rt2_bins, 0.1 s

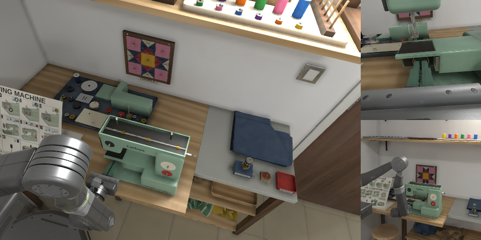R 371 -359 60, 99 -1 -16, -1 -100 0, 3. Base. Camera -12 -621 892, 64 5 -77, 22 -97 12

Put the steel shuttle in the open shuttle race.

0 129 128 127 128 124 128 255 128 128 128
